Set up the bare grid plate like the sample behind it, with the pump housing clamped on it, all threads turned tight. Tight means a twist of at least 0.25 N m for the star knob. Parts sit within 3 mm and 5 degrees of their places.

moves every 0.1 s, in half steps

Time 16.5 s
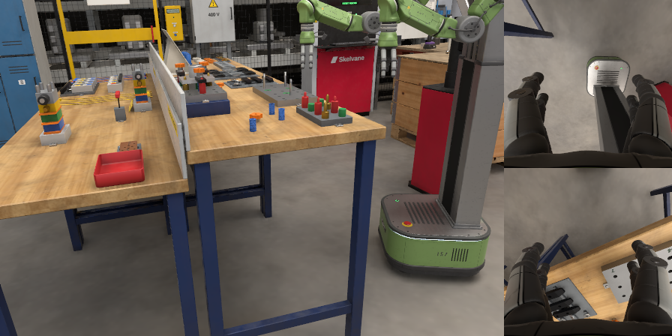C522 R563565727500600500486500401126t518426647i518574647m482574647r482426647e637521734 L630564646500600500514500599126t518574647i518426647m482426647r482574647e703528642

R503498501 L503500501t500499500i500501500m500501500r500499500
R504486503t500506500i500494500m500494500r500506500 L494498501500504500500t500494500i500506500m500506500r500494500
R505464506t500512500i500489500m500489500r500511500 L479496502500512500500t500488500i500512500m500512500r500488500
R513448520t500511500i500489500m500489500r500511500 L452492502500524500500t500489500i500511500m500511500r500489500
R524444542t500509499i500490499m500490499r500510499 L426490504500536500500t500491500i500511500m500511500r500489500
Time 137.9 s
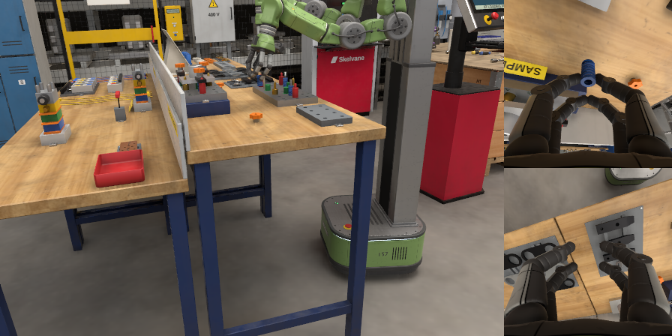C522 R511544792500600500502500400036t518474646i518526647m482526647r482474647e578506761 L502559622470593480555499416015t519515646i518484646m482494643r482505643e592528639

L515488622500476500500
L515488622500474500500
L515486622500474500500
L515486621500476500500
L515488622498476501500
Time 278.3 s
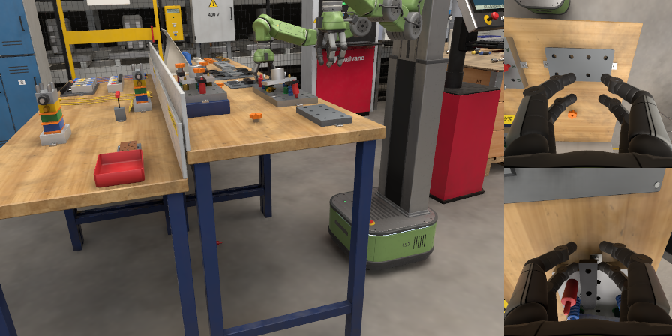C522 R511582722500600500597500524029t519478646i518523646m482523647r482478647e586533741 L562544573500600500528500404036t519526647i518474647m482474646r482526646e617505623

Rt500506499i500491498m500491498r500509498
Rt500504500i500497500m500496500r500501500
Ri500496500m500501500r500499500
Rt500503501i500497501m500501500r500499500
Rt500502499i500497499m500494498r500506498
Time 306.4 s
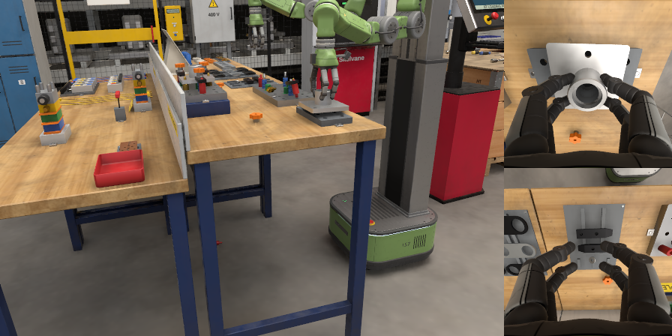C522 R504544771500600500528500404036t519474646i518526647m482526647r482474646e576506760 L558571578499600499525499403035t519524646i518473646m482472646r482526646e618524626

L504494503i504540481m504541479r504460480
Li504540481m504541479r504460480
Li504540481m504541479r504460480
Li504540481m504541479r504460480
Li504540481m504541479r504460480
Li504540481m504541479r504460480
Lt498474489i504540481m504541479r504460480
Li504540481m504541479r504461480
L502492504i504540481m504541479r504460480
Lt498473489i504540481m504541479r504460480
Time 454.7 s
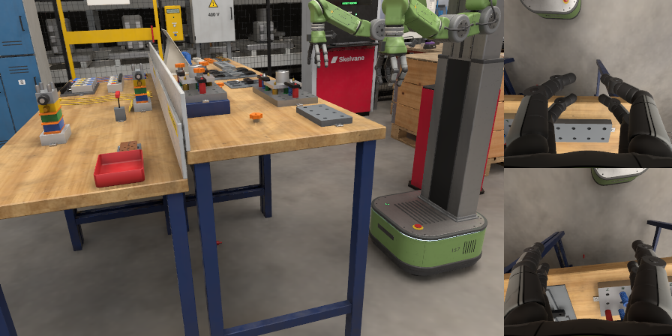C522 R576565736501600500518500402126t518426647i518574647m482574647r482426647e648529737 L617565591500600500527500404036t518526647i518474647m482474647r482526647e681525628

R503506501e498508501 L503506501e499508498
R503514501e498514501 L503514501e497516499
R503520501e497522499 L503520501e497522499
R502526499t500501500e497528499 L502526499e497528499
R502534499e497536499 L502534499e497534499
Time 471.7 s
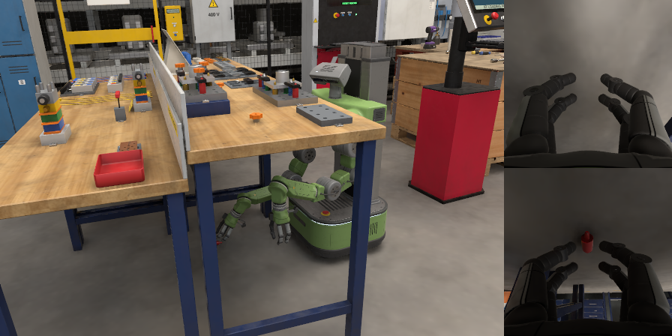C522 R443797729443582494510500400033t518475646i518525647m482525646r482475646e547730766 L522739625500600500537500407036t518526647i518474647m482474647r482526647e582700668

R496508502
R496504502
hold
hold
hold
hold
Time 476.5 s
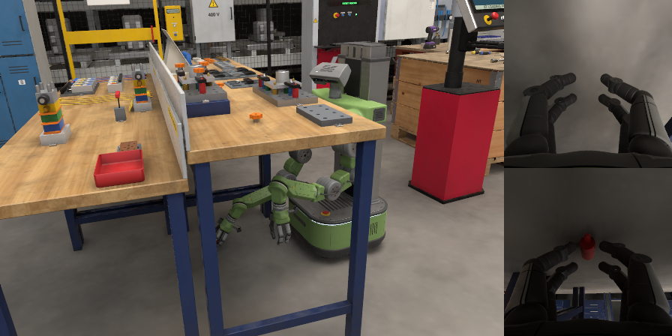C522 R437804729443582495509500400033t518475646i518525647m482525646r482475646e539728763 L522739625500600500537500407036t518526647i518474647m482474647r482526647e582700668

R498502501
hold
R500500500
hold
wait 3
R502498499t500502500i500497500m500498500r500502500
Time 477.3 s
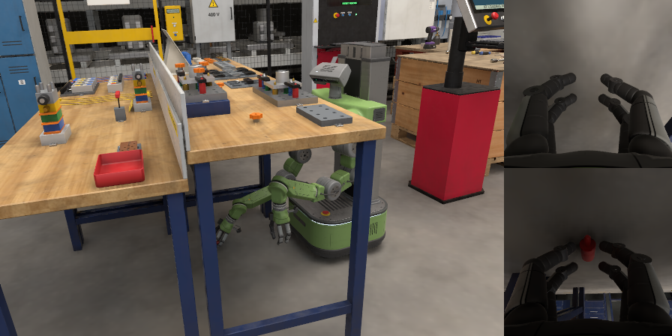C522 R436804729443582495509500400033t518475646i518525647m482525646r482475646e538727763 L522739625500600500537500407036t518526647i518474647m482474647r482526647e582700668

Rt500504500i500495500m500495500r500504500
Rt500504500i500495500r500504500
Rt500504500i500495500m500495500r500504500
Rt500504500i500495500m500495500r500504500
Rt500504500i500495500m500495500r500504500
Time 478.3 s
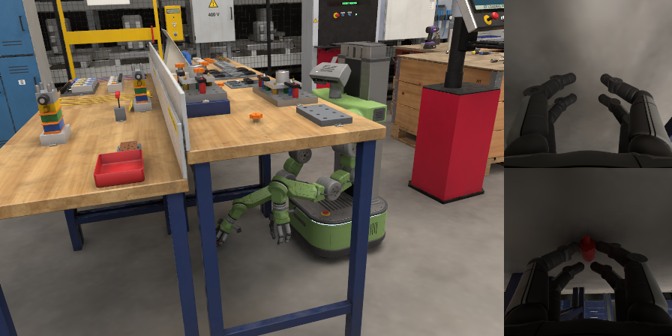C522 R437804729443582495509500400023t518480647i518519646m482511647r482487646e538728763 L522739625500600500537500407036t518526647i518474647m482474647r482526647e582700668

Rm500495500r500504500
Rm500495500r500505500
Rm500496500r500505500
Rm500497500r500505500
Rr500505500
Rt500504499i500496499m500495498r500504498
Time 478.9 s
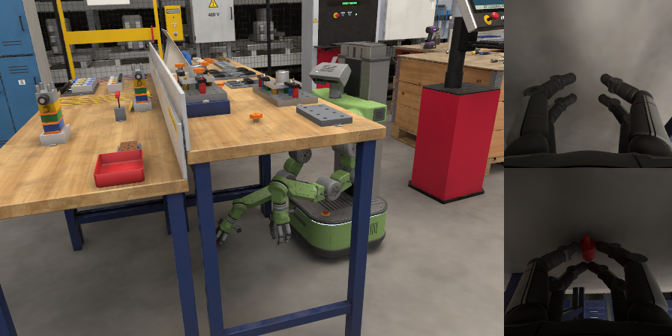C522 R437804729443582495509500400023t518480647i518519646m482506647r482492647e538728763 L522739625500600500537500407036t518526647i518474647m482474647r482526647e582700668

Rt500507498i500492498m500490496r500508496
Rt500506498m500491495
Rt500506498i500491497m500490495r500508496
hold
Rm500491496
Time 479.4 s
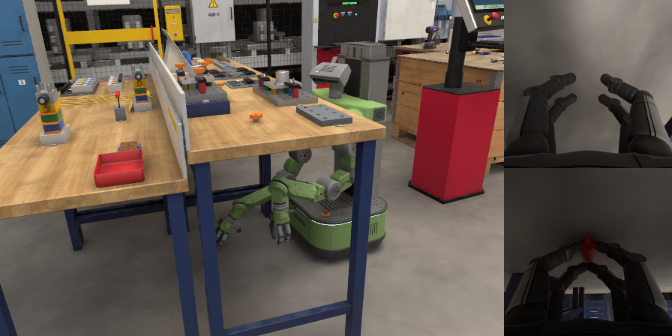C522 R437804729443582495509500400020t518482646i518518646m482505646r482493646e538728763 L522739625500600500537500407036t518526647i518474647m482474647r482526647e582700668

hold
hold
R500494500
R500486500
R498482501
R498484501
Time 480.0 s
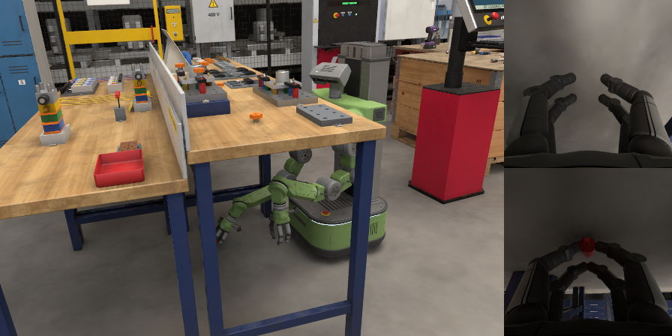C522 R437802729443582495509500400020t518482646i518518646m482505646r482493646e539728763 L522739625500600500537500407036t518526647i518474647m482474647r482526647e582700668

R497482499
R497482499
R497482499
R498484501
R498482501
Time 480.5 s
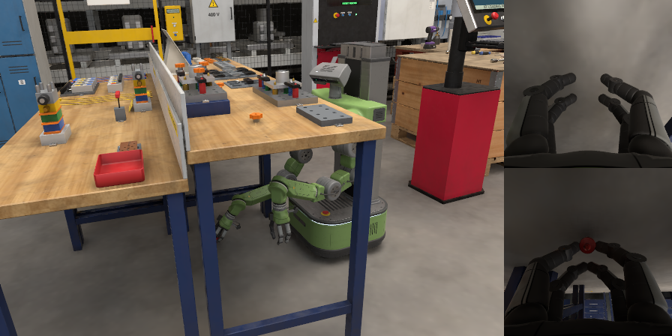C522 R436798729443582495509500400020t518482646i518518646m482505646r482493646e540728763 L522739625500600500537500407036t518526647i518474647m482474647r482526647e582700668

R497482499
R495482498
R495482498
R493478499
R494478501
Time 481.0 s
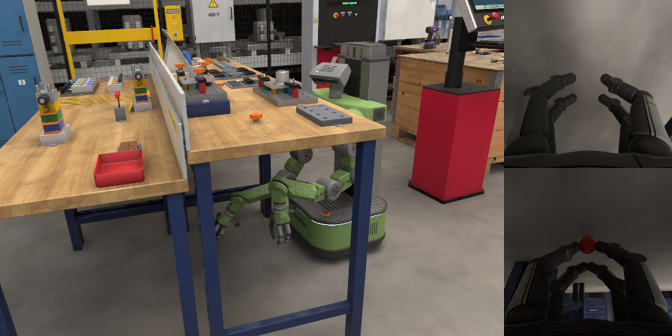C522 R435794729443582495509500400020t518482646i518518646m482505646r482493646e539727763 L522739625500600500537500407036t518526647i518474647m482474647r482526647e582700668

R494480501
R496482500
R496482500
R496484500
R496488500
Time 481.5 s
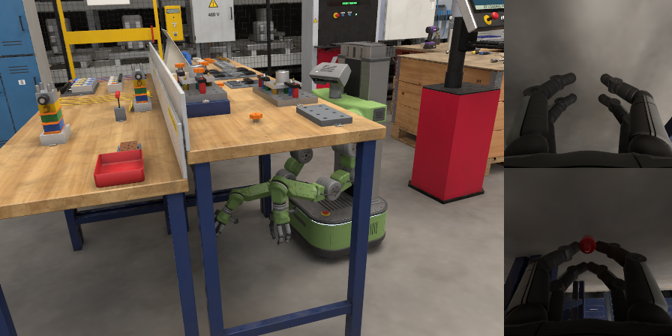C522 R433790729443582495509500400020t518482646i518518646m482505646r482493646e539727763 L522739625500600500537500407036t518526647i518474647m482474647r482526647e582700668

R497492499
hold
R500496500
hold
hold
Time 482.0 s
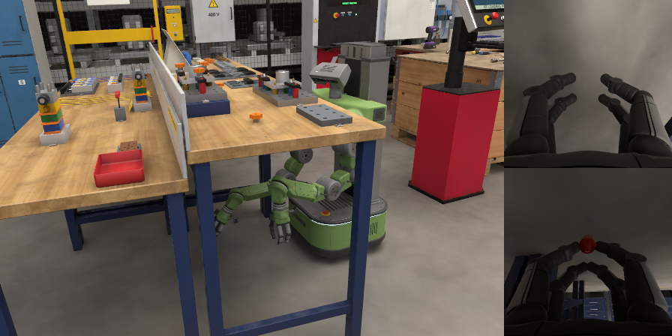C522 R433789729443582495509500400020t518482646i518518646m482505646r482493646e538727763 L522739625500600500537500407036t518526647i518474647m482474647r482526647e582700668

R500498500
hold
hold
Rt500509497i500486495m500486493r500513494
Rt500513495i500480492m500480489r500519490
hold
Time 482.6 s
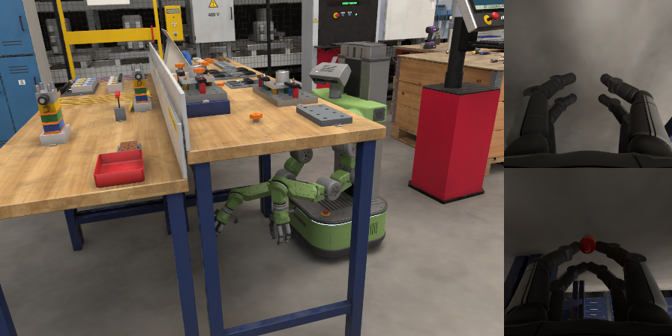C522 R433789729443582495509500400019t518482646i518517646m482504646r482493646e538726763 L522739625500600500537500407036t518526647i518474647m482474647r482526647e582700668

Rt500513495
hold
hold
R509486504501500497500
R515474508501498493500
R522466511501498488500
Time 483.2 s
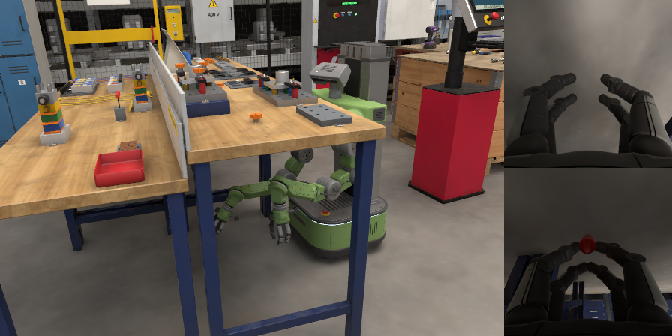C522 R435786730446584495510500401018t518482646i518516646m482504646r482493646e539727764 L522739625500600500537500407036t518526647i518474647m482474647r482526647e582700668

R525460514502498486500
R529458517502496486500
R529458517502496486500
R530458514503498485500
R530458514503498485500
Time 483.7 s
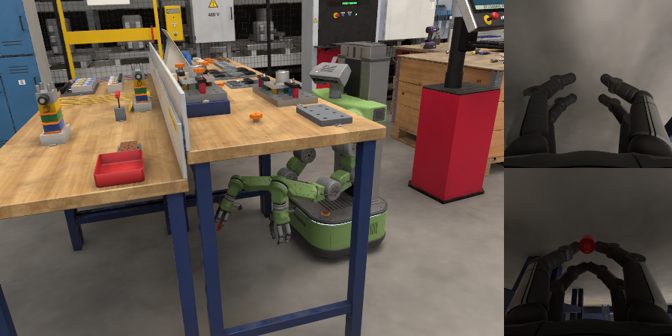C522 R443775734457590495513501401018t518482646i518516646m482504646r482493646e541726766 L522739625500600500537500407036t518526647i518474647m482474647r482526647e582700668

R528458515503498485500
R529458517503496483500
R528458515503496483500
R528458515503498485500
R528458515503498485500
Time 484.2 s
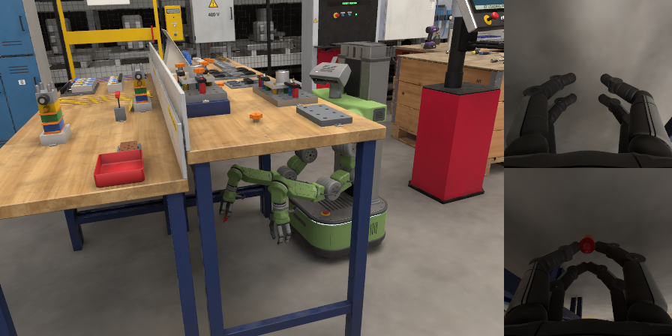C522 R451765738470595496516501401018t518482646i518516646m482504646r482493646e540723766 L522739625500600500537500407036t518526647i518474647m482474647r482526647e582700668

R528458515503496485500
R528458515503496485500
R529458517503498483500
R529458517503498483500
R528460515503498485500
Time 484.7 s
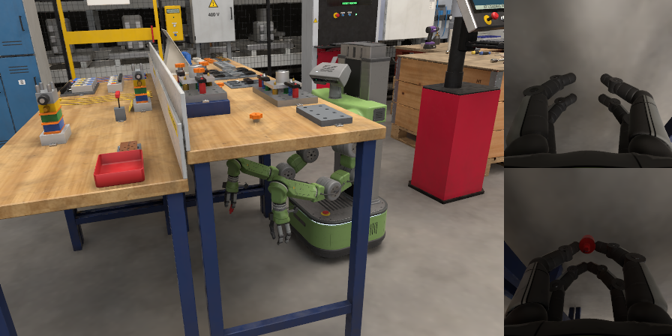C522 R459754742483598498519501402018t518482646i518516646m482504646r482493646e538718767 L522739625500600500537500407036t518526647i518474647m482474647r482526647e582700668

R529460517503498485500
R528458515503496483500
R528458515503496483500
R528458515503498485500
R530460514503498485500
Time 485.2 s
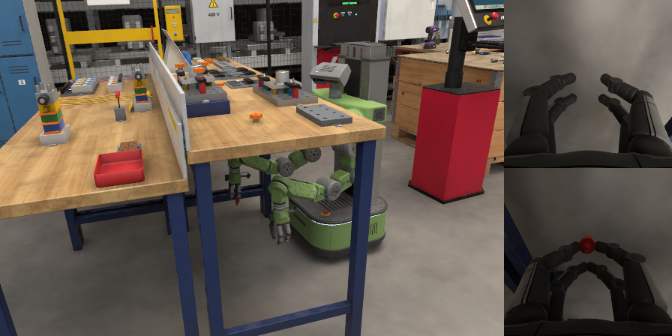C522 R467743746496600500522500402018t518482646i518516646m482504646r482493646e537710767 L522739625500600500537500407036t518526647i518474647m482474647r482526647e582700668

R528462515503496485500
R522468513503498487500
R516476510502498490500
R509486504
Re504478503 Le500502500
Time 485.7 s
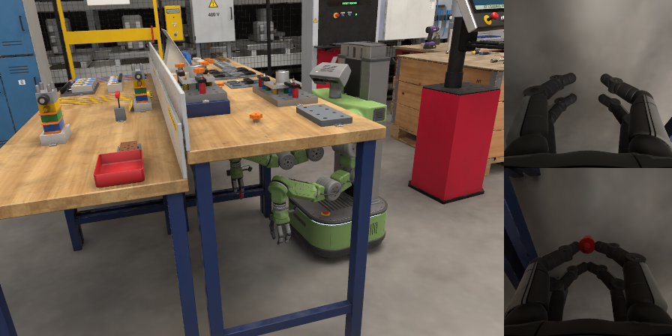C522 R471737748504600501524500403018t518482646i518516646m482504646r482493646e538699768 L522739625500600500537500407036t518526647i518474647m482474647r482526647e582700668

hold
hold
hold
hold
B496503499
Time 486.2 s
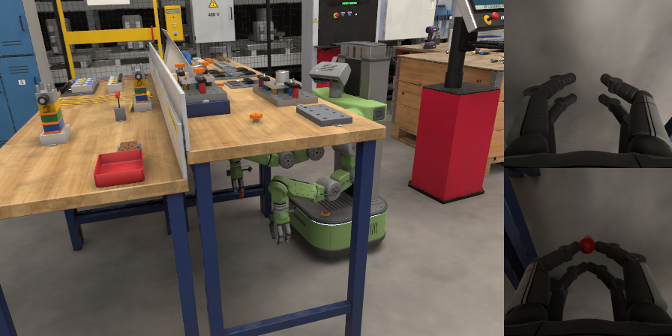C522 R471737748504600501524500403018t518482646i518516646m482504646r482493646e539698768 L522739625500600500537500407036t518526647i518474647m482474647r482526647e581700668

B490508499
B483514498
B477520497
B471525495
B465530495
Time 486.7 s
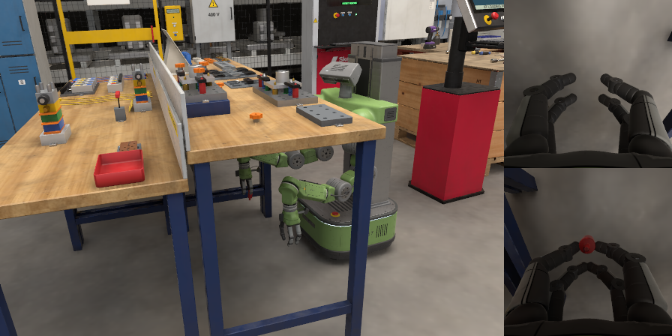C522 R486737745504600501522500403018t518482646i518516646m482504646r482493646e551698765 L535739621500600500536500407036t518526647i518474647m482474647r482526647e593700664

B460534494
B455537493
B451540493
B449543493
B448545492
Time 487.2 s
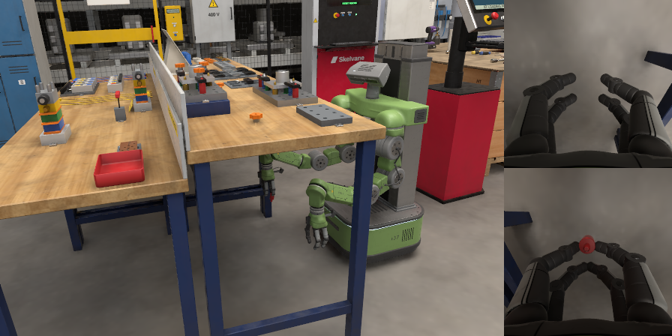C522 R517737737504600501520500402018t518482646i518516646m482504646r482493646e582698756 L564738612500600500533500406036t518526647i518474647m482474647r482526647e621700654

B446546492
B446545492
B447545492
B448544492
B451542493
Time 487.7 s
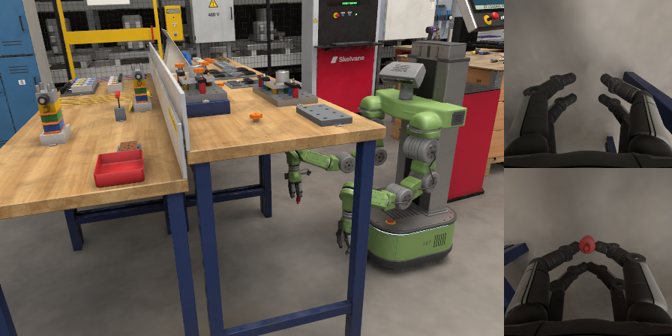C522 R552737728504600501517500401018t518482646i518516646m482504646r482493646e618698744 L595739601500600500531500405036t518526647i518474647m482474647r482526647e654700641

B454539493
B458535494
B462531495
B468527496
B474522496
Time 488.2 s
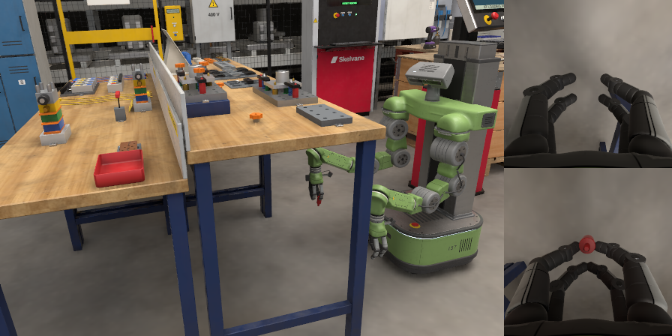C522 R578737720504600501515500401018t518482646i518516646m482504646r482493646e645698735 L618739593500600500529500404036t518526647i518474647m482474647r482526647e679700631

B481516497
B488510498
B494505499
hold
hold
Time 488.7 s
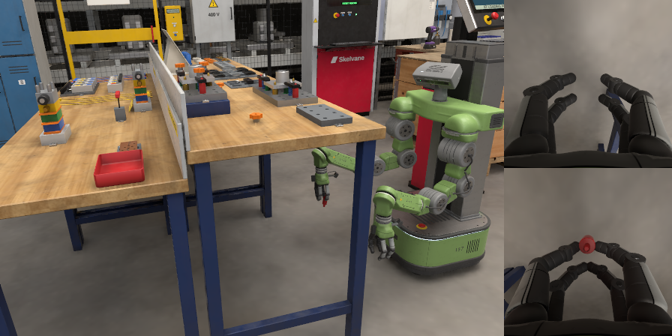C522 R583737719504600501515500401018t518482646i518516646m482504646r482493646e652698732 L623739591500600500528500404036t518526647i518474647m482474647r482526647e686700628

hold
hold
hold
R500496500 L500496500
R500490500e500492500 L500490500e500492500
R500482500e500484500 L500484500e500484500
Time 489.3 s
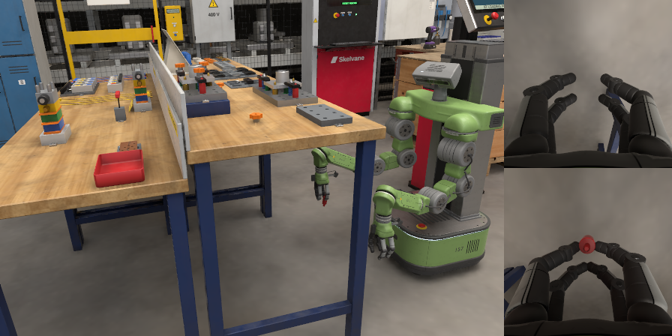C522 R583736719504600501515500401018t518482646i518516646m482504646r482493646e652697732 L622737591500600500528500404036t518526647i518474647m482474647r482526647e685699628

R500474500e500476500 L501476502e500478500
R501470502e500472500 L503470501e500472500
R503464501e500466500 L502464499e500466500
R502458499e500460500 L500458500e499460498
R500450500e497452499 L500452500e497456499
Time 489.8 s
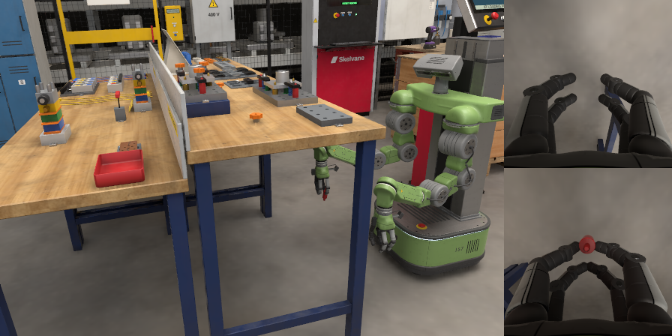C522 R583727719504600501515500401018t518482646i518516646m482504646r482493646e652689732 L623728591500600500528500404036t518526647i518474647m482474647r482526647e685691628

R500444500e497448499 L500446500e497450499
R501446502e498448501 L500448500e500450500
R501448502e500450500 L501450502e500452500
R500454500e500454500 L501454502e500454500
R500454500e499456498 L502454499e500454500
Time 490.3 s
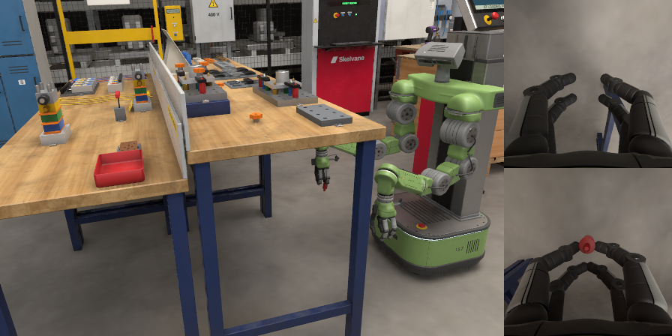C522 R583713719504600501515500401018t518482646i518516646m482504646r482493646e652675732 L622715591500600500528500404036t518526647i518474647m482474647r482526647e685678628

R502454499e500456500 L502454499e500456500
R503454501e500456500 L500454500e499458498
R500454500e500456500 L500454500e497458499
R500456500e497456499 L501456502e500458500
R500454500e500456500 L503456501e500456500
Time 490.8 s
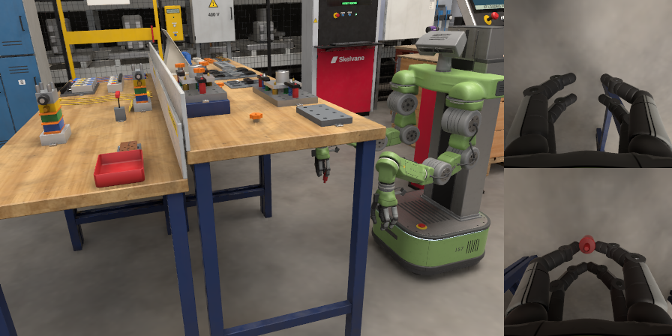C522 R583701719504600501515500401018t518482646i518516646m482504646r482493646e652663732 L623703591500600500528500404036t518526647i518474647m482474647r482526647e685666628

R503454501e500456500 L501454502e500456500
R501454502e500456500 L500456500e499456498
R500454500e498456501 L500454500e499456498
R500456500e497456499 L502456499e500458500
R502458499e500458500 L502458499e500460500
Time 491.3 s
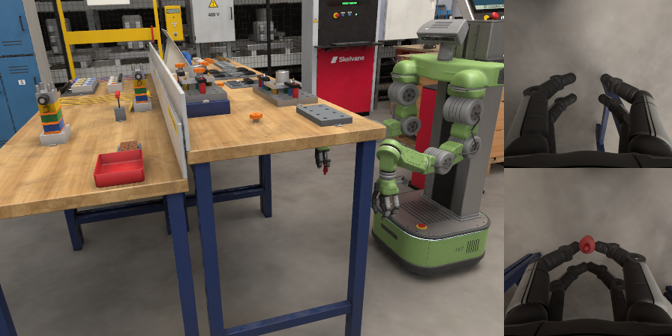C522 R583690719504600501515500401018t518482646i518516646m482504646r482493646e652652732 L622691591500600500528500404036t518526647i518474647m482474647r482526647e685654628

R503458501e500460500 L503460501e500460500
R501456502e500460500 L501458502e500460500
R501458502e498460501 L501460502e497460499
R500460500e497460499 L500460500e497460499
R502460499e499460498 L500458500e499460498
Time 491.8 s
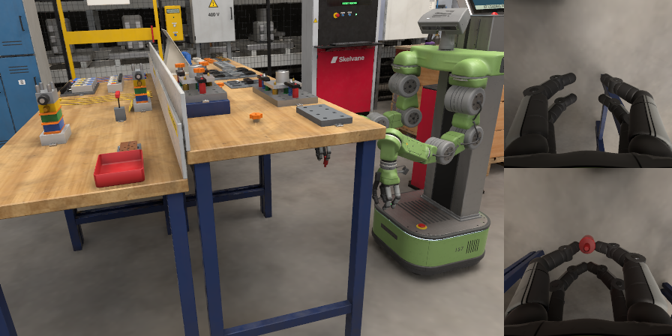C522 R583679719504600501515500401018t518482646i518516646m482504646r482493646e652641732 L622681591500600500528500404036t518526647i518474647m482474647r482526647e685643628

R502458499e500460500 L500458500e499462498
R501458502e500460500 L502460499e500462500
R501458502i501481492e497458499 L503458501e500460500
R500458500i501481492e497460499 L501458502e500460500
R502460499i501481492e497462499 L501462502e500462500
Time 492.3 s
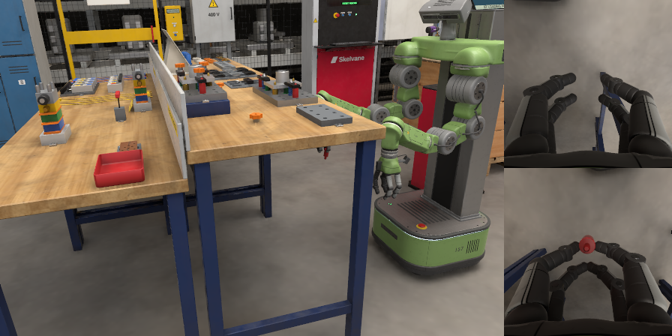C522 R583668719504600501515500401018t518482646i518516646m482504646r482493646e652630732 L622670591500600500528500404036t518526647i518474647m482474647r482526647e685632628

R503460501i501481492e500462500 L502462499e499462498
R501456502i501481492e500458500 L502458499e499460498
R500456500i501481492e497458499 L500458500e497460499
R502460499i501481492e497460499 L501460502e498462501
R502462499i501481492e500464500 L501462502e500464500
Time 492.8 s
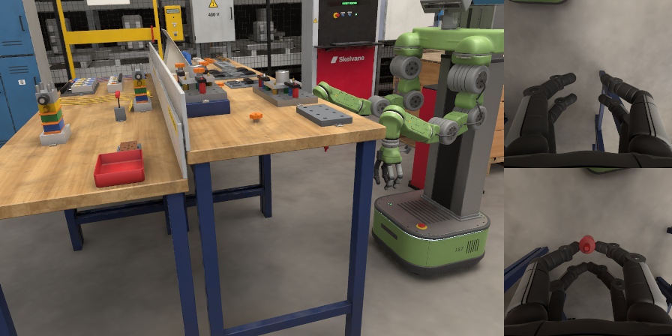C522 R583658719504600501515500401018t518482646i518516646m482504646r482493646e652620732 L622659591500600500528500404036t518526647i518474647m482474647r482526647e685622628

R501462502i501481492e498464501 L503462501e500464500
R501462502i501481492e498462501 L502462499e499464498
R503460501i501481492e498462501 L502460499e497464499
R502462499i501481492e497464499 L501462502e497464499
R500464500i501481492e497466499 L501466502e500466500
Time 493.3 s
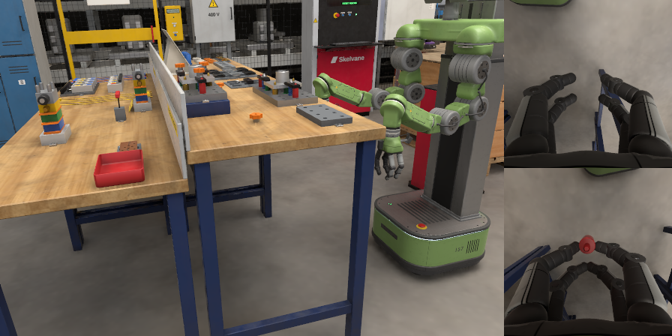C522 R583648719504600501515500401018t518482646i518516646m482504646r482493646e652610732 L622650591500600500528500404036t518526647i518474647m482474647r482526647e685612628

R501464502i501481492e498464501 L501466502e500466500
R501466502i501481492e500466500 L502466499e499468498
R503472501i501481492e500470500 L502472499e500472500
R502478499i501481492e500478500 L503480501e500476500
R502484499i501481492e500484500 L501486502e500484500
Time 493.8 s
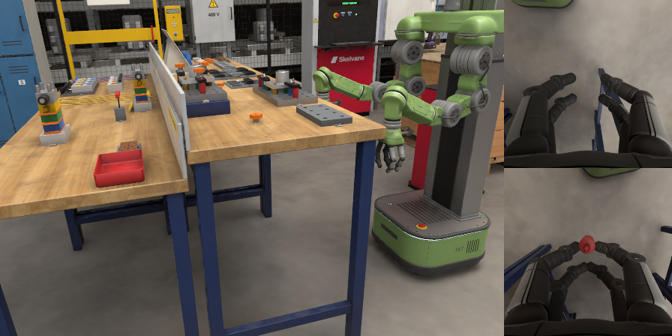C522 R583641719504600501515500401018t518482646i518516646m482504646r482493646e652602732 L623643591500600500528500404036t518526647i518474647m482474647r482526647e686604628

Ri502481492e497494499
Ri502481492e500498500 Le500498500
Ri502481492
Ri502481492
Ri502481492
Ri502481492
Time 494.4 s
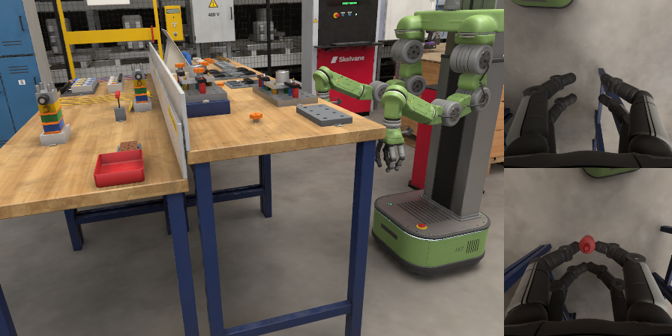C522 R583641719504600501515500401018t518482646i518516646m482504646r482493646e653601732 L622643591500600500528500404036t518526647i518474647m482474647r482526647e686603628

R501494502i502481492 L502494499
R501488502i502481492e497490499 L502488499e499490498
R500480500i502481492e497482499 L503482501e500484500
R502474499i502481492e497476499 L501476502e500478500
R503468501i502481492e500470500 L501470502e497470499
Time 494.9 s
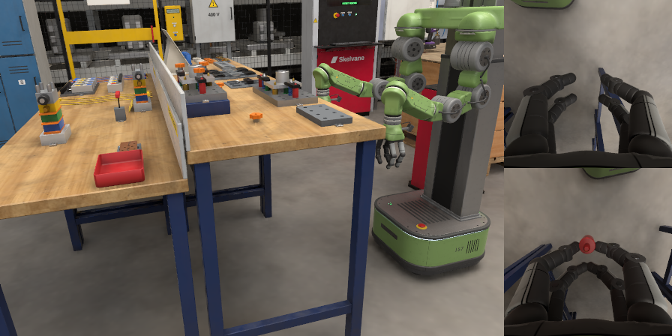C522 R583637719504600501515500401018t518482646i518516646m482504646r482493646e652598732 L622638591500600500528500404036t518526647i518474647m482474647r482526647e686600628

R503462501i502481492e500464500 L501462502e497464499
R502456499i502481492e497458499 L503456501e499460498
R502452499i502481492e497454499 L502452499e497454499
R501444502i502481492e497448499 L502446499e497448499
R501448502i502481492e497450499 L501448502e497452499
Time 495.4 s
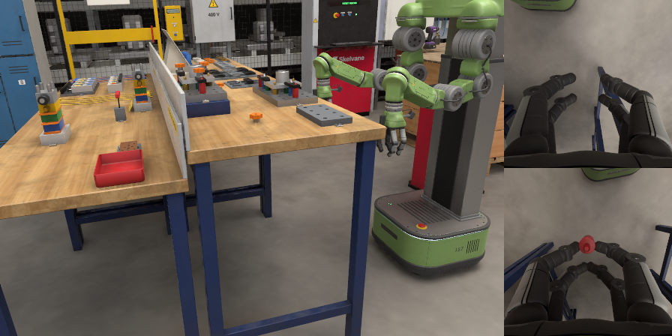C522 R583624719504600501515500401018t518482646i518516646m482504646r482493646e652586732 L622626591500600500528500404036t518526647i518474647m482474647r482526647e686588628

R501452502i502481492e497454499 L503452501e497456499
R503456501i502481492e497458499 L503458501e499458498
R503456501i502481492e500458500 L500458500e499458498
R503458501i502481492e500456500 L501458502e497458499
R500454500i502481492e497456499 L503454501e499456498
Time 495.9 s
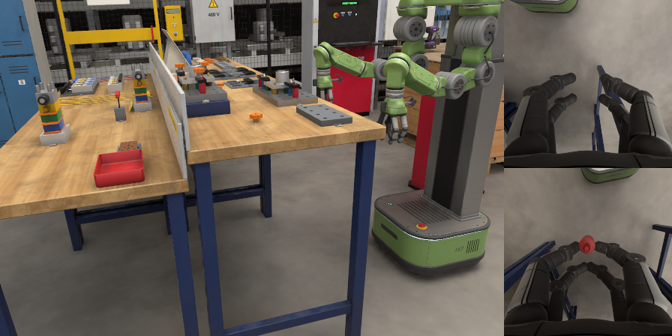C522 R583613719504600501515500401018t518482646i518516646m482504646r482493646e653575732 L622614591500600500528500404036t518526647i518474647m482474647r482526647e685577628

R500454500i502481492e497456499 L503454501e500456500
R503454501i502481492e497454499 L503454501e497456499
R503456501i502481492e500456500 L501456502e497458499
R503458501i502481492e497460499 L500460500e497460499
R503458501i502481492e497460499 L502460499e499460498
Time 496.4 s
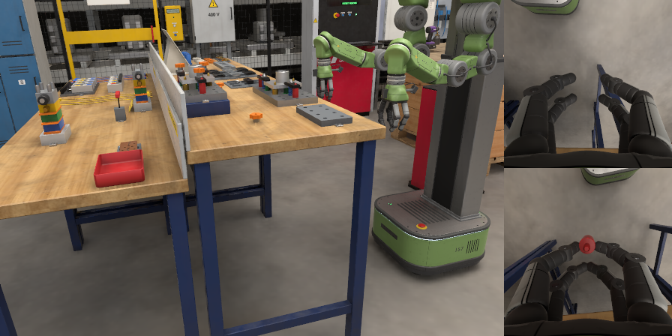C522 R583601719504600501515500401018t518482646i518516646m482504646r482493646e652563732 L622603591500600500528500404036t518526647i518474647m482474647r482526647e686565628

R500458500i502481492e497460499 L503458501e500460500
R501458502i502481492e497460499 L503458501e500462500
R503458501i502481492e497460499 L503460501e497462499
R503458501i502481492e500458500 L503458501e497460499
R502458499i502481492e497458499 L501458502e497460499
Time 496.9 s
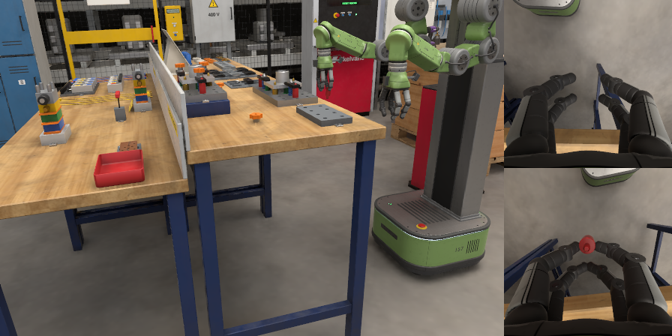C522 R583591719504600501515500401018t518482646i518516646m482504646r482493646e653553732 L622592591500600500528500404036t518526647i518474647m482474647r482526647e686555628

R503458501i502481492e497460499 L501458502e497460499
R503458501i502481492e497460499 L503460501e499460498
R501458502i502481492e497460499 L502460499e499460498
R501458502i502481492e497460499 L502460499e497462499
R503460501i502481492e497460499 L503460501e497462499
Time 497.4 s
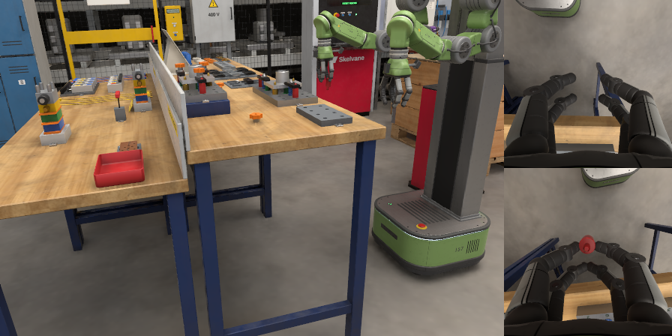C522 R583580719504600501515500401018t518482646i518516646m482504646r482493646e652542732 L622582591500600500528500404036t518526647i518474647m482474647r482526647e686544628

R503460501i502481492e497460499 L503460501e500462500
R503460501i502481492e497462499 L501460502e497462499
R503460501i502481492e497462499 L501462502e497462499
R502462499i502481492e497462499 L503464501e499464498
R500462500i502481492e497462499 L503462501e499464498
